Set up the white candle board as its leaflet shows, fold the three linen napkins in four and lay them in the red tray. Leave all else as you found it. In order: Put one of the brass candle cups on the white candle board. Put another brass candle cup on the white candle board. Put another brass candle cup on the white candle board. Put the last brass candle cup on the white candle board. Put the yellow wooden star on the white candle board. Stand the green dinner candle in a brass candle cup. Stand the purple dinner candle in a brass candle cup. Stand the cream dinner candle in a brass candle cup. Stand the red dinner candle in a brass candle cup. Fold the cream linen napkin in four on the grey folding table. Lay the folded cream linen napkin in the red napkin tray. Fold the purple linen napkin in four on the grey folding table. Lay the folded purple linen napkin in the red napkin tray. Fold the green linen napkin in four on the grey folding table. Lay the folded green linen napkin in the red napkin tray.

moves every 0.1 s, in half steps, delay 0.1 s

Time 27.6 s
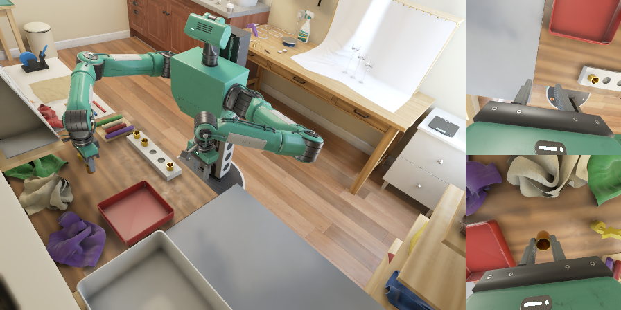C542 R395709441500600500430500571029e372652532 L497691431500600500430500571048e588654443

R567498543
R567496543
R567498543
R567498543
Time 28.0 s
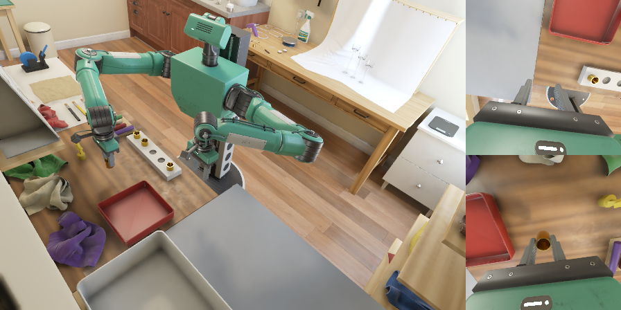C542 R410709450500600500430500571029e370650535 L497691430500600500430500571048e588654443

R567498541e506486498
R567498541
R567498543
R567498543
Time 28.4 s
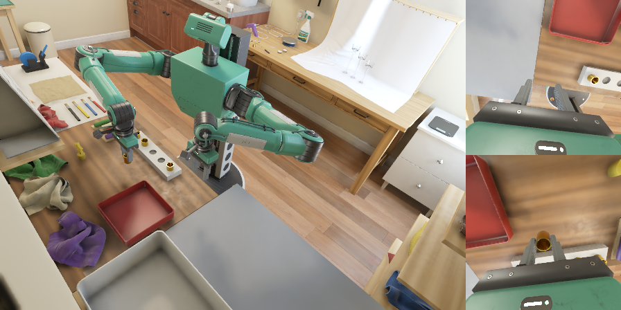C542 R425709459500600500430500571029e370647535 L497691430500600500430500571048e588654443

R565498543500500500500
R567498543
R567498541
R567500541e523488484
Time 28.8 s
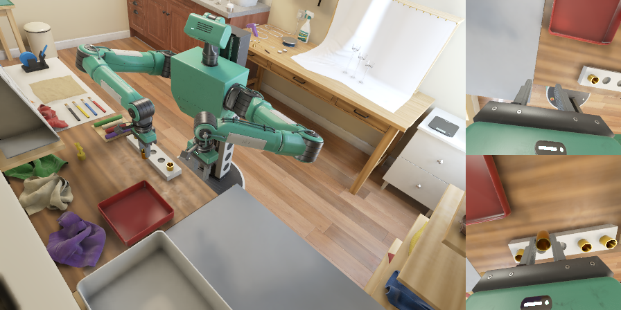C542 R440710467500600500430500571029e373645533 L497691430500600500430500571048e588654443

R563504541
R544520529
R523534518
R509534509
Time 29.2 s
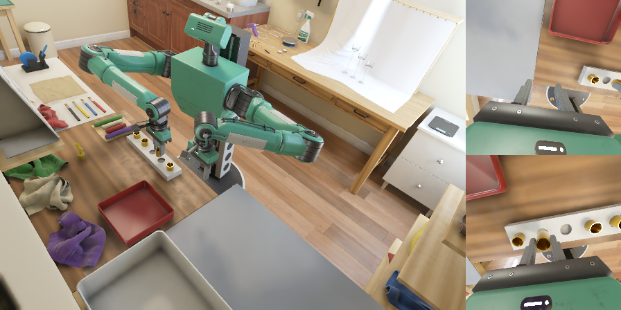C542 R452713474500600500430500571029e377643530 L497691431500600500430500571048e588654443

R502524504
R500512502
hold
hold
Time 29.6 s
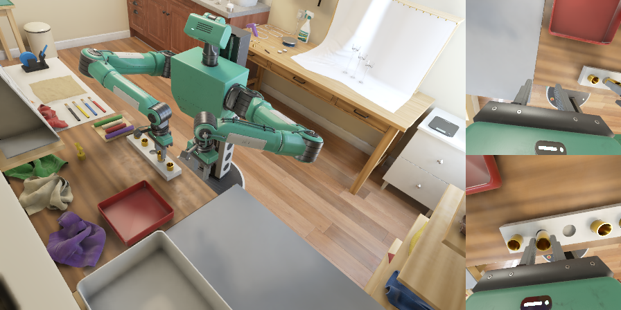C542 R453718475500600500430500571029e378647528 L497691430500600500430500571048e588654443

hold
R500500502
R500504502
R500508502
R500508504
R500508504
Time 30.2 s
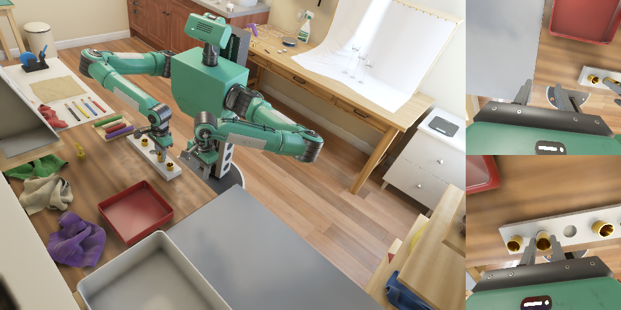C542 R453719475500600500430500571029e378647528 L497691430500600500430500571048e588654443

R498508502
R498512502
R498510504
R498508504
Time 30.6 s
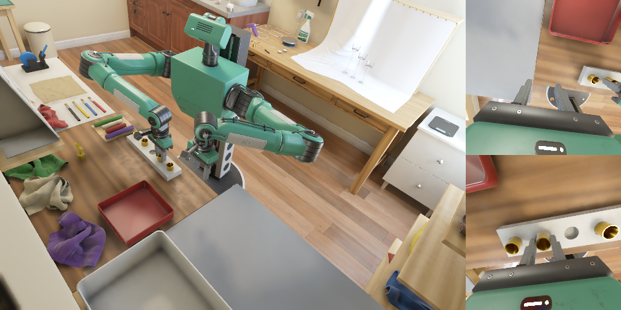C542 R453722475500600500430500571029e377649528 L497691430500600500430500571048e588654443

R498498502
hold
hold
hold
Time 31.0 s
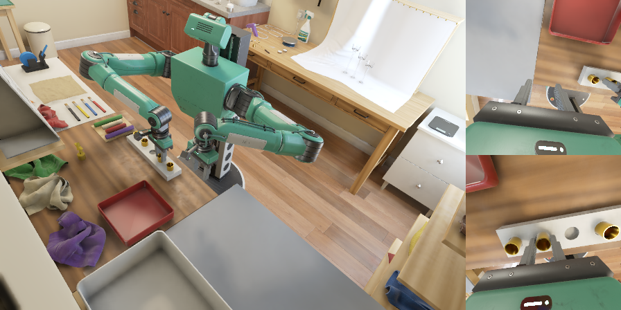C542 R453722475501600500430500571029e377649528 L497691430500600500430500571048e587654443

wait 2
R500500504
R500504504
R500506504
R500508504
hold
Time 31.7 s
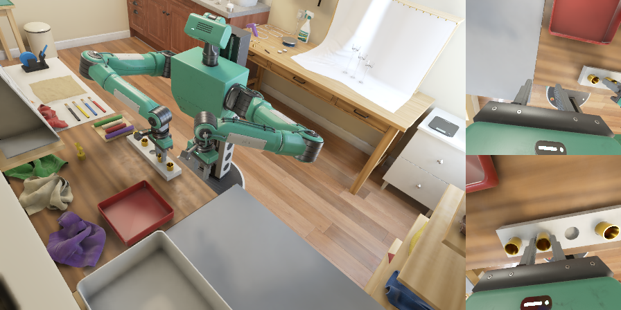C542 R453722475500600500430500571029e378649527 L497691431500600500430500571048e587654443

R500510504
hold
R500508504
hold
R500502504
R500504504
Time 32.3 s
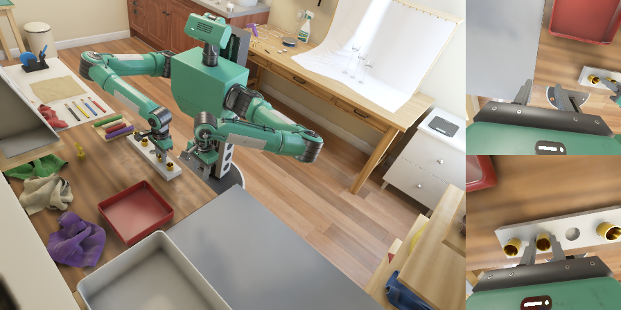C542 R453723475500600500430500571029e378650527 L497691430500600500430500571048e587654443

hold
hold
R500502504
R500500504500500500517
hold
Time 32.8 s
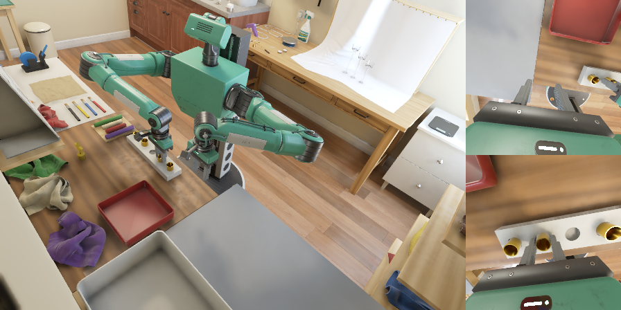C542 R453723475500600500430501571029e377650527 L497691430500600500430500571048e587654443

hold
hold
hold
hold
R500480502
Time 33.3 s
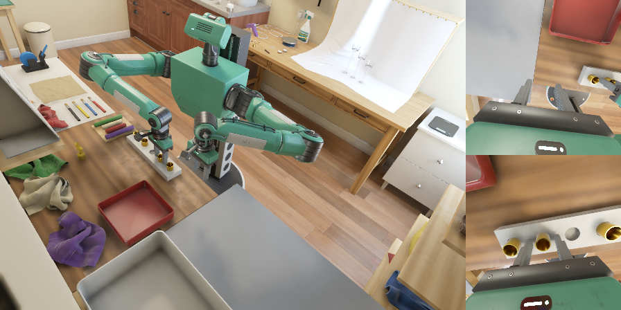C542 R453723475500600500430500571046e377650527 L497691430500600500430500571048e587654443

R498460502500500502500
R492442501
R482434501500504500500
R466450501502516500500
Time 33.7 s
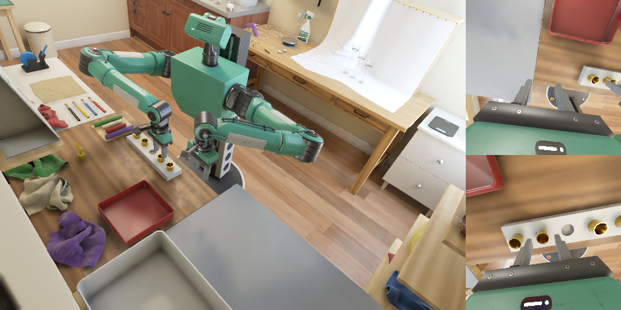C542 R452714475499600500430500571046e378646529 L497691430500600500430500571048e588654443

R450474500500528500497
R440486500500534500500
R436490501500534500500
R436492501500532500500e471492534
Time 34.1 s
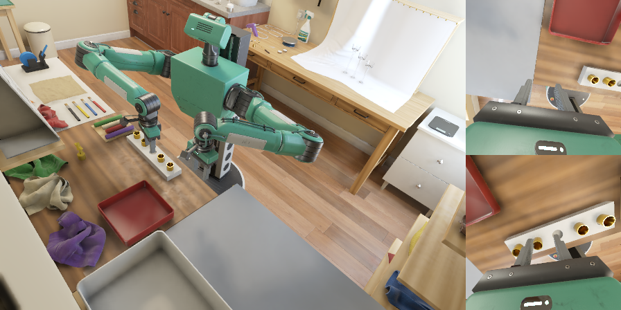C542 R440708474500600501447499585043e372643535 L497691430500600500430500571048e587654443

R436492501500532500500
R436492499500534500500
R436494499500534500497
R436492499500532502500
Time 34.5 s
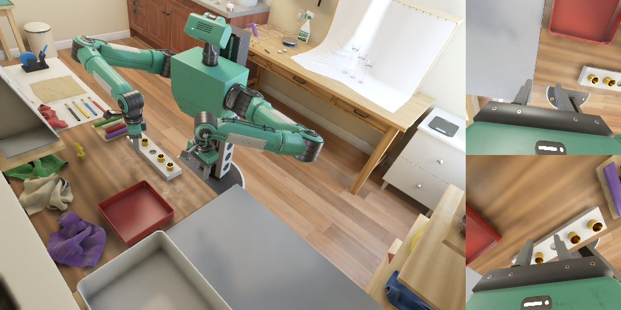C542 R426707474500600501470499595043e366641543 L497691430500600500430500571048e588654443

R436490501500532502500
R436490501498532500500
R436492501498532500500
R434492501500534500500
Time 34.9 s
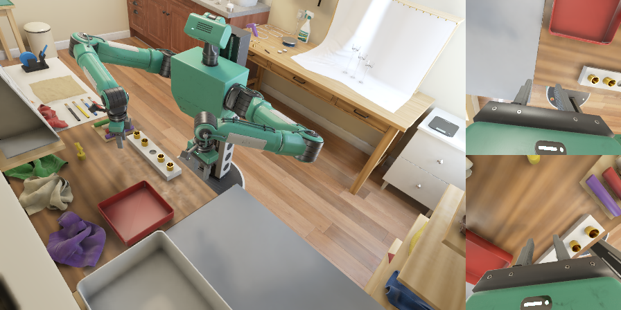C542 R411705473500600500495500600040e360641550 L497691430500600500430500571048e588654443

R436492499500534500500e488496523
R436490499500532502500
R436490501500532502497
R436492499500532500500
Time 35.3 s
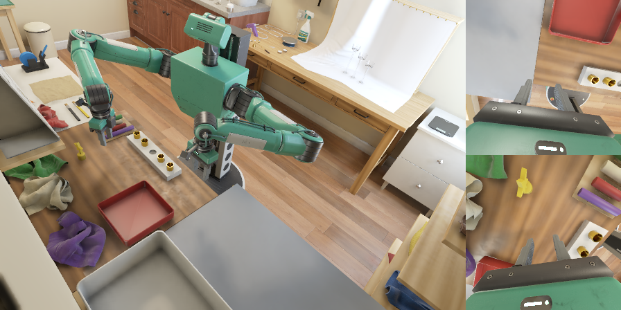C542 R397703473500600501520499598040e357641556 L497691430500600500430500571048e588654443

R436492499500532500500
R436492501500532500500
R436492501500534500500
R436492499500534502500
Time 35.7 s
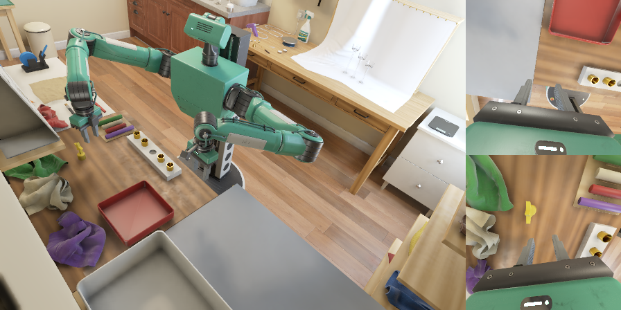C542 R380702473501600501547499588037e354642562 L497691430500600500430500571048e588654443

R440494500498532502500
R452506500498524500500
R466518501500516500500
R482524501e500506496
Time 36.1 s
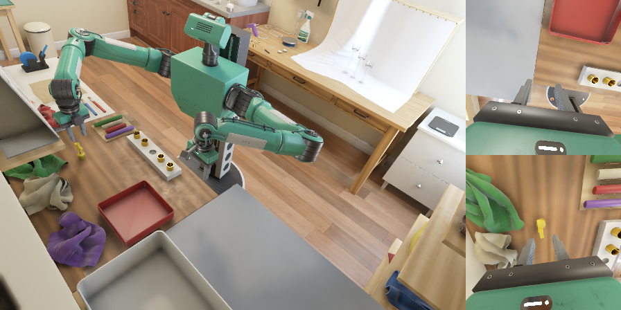C542 R370703472501600500562499578037e353643564 L497691431500600500430500571048e588654443

R496524502
R502514504
R502504502500502500500
R500498502
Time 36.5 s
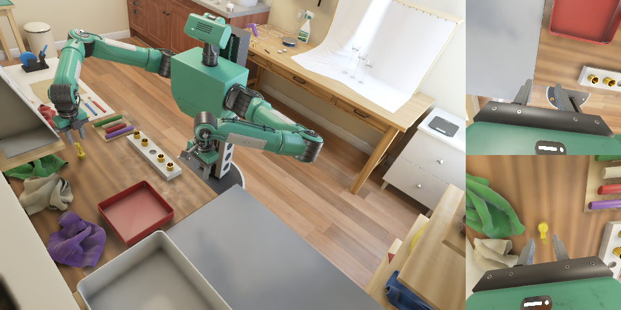C542 R369707472500600501564499577037e352644564 L497691430500600500430500571048e588654443

hold
R500500502498498500497
R500506502
R500516502500500500500
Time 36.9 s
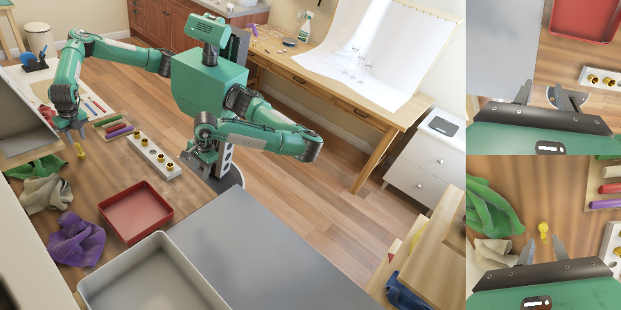C542 R369707472500600500564500577037e352644564 L497691430500600500430500571048e588654443

R500526502500502500494
R500532502500502500493
R500532502
R500530502
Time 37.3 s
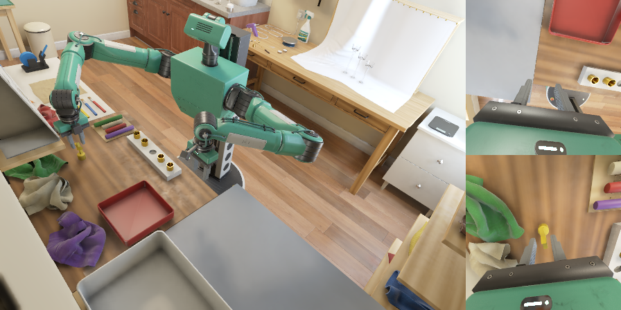C542 R369713472500600501565499576030e352646564 L497691430500600500430500571048e588654443

R500522502
R500514502
hold
hold
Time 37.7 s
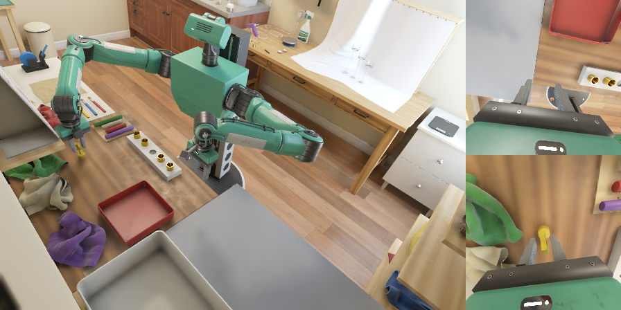C542 R369718472500600501565499576030e351649563 L497691431500600500430500571048e588654443

hold
R500498502500500500494
hold
R502498502500500500494
hold
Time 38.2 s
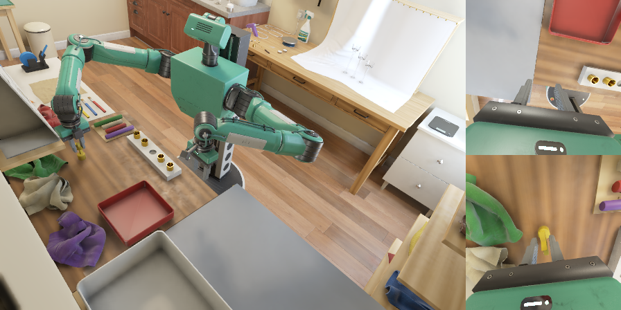C542 R369718472500600501565499576024e351649563 L497691431500600500430500571048e588654443

R500498502500500500494
hold
R500500502500500500496
hold
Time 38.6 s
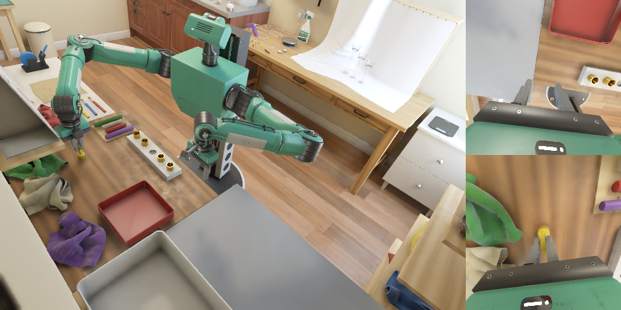C542 R369718472500600501565499576012e351649563 L497691430500600500430500571048e588654443

R500498504500500500497
hold
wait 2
R502482502
R502464502
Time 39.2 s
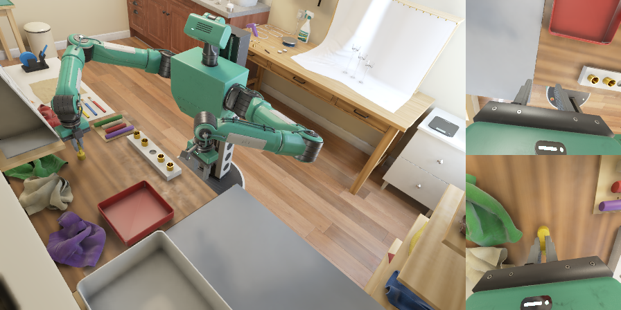C542 R369718472500600501565499576010e351649563 L497691430500600500430500571048e588654443

R502444502
R506432502
R527436508e510468503
R551452514e512468499
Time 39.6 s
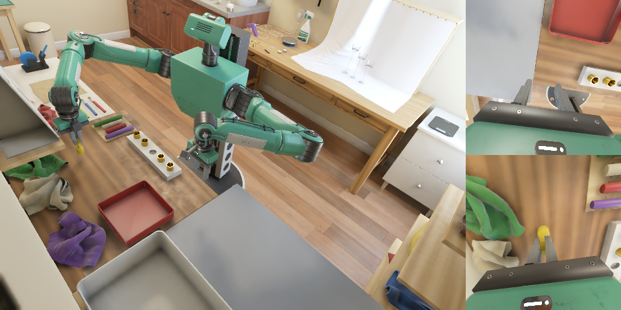C542 R369707472500600501565499576010e352645564 L497691431500600500430500571048e588654443

R569472515500502502500
R577490516500504500500
R579498518500504500500
R579498520
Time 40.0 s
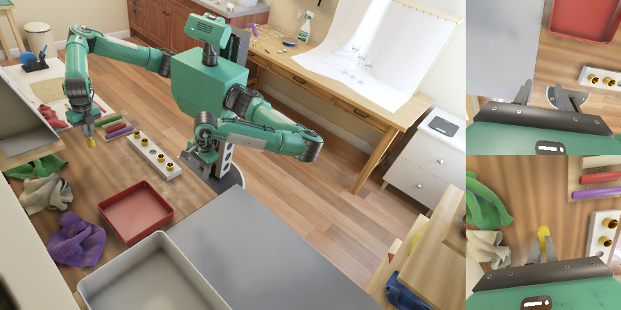C542 R384701475500600501566500575010e354639563 L497691431500600500430500571048e588654443

R579498518500502500500
R579500518
R579500518500504498500e520482477
R579498518
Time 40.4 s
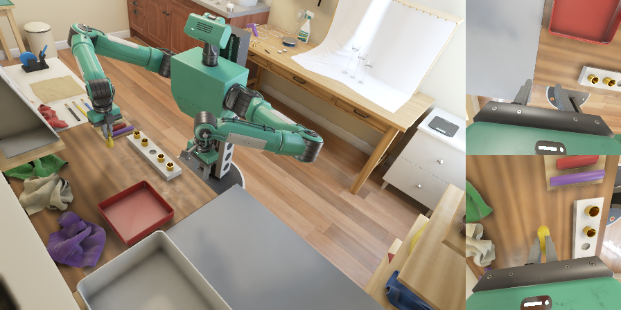C542 R401701478500600501567500574010e357636560 L497691430500600500430500571048e588654443

R579498518500502500500
R581500520500502500500
R579498518500504500500
R579498518
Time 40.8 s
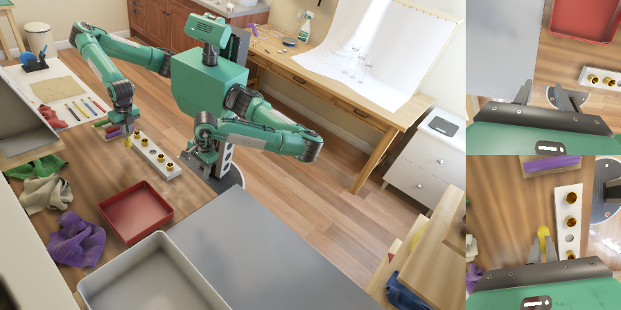C542 R419701482500600501569500573010e362632554 L497691430500600500430500571048e588654443

R579498518500502500500
R575502518
R555518514498502498500
R533532511e516506477
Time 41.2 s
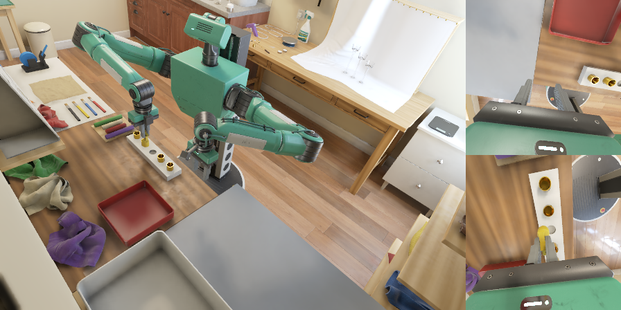C542 R437701485499600501570500571010e370629547 L497691430500600500430500571048e588654443

R514532507
R504524504
R500512502500500500500
R500502502
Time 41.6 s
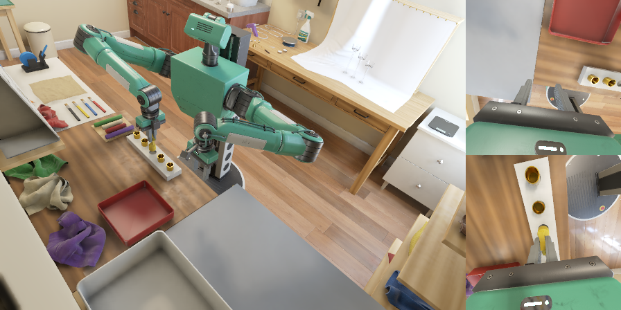C542 R441708486500600500571500571010e371630543 L497691430500600500430500571048e587654443

hold
hold
hold
R500502502
R500506502
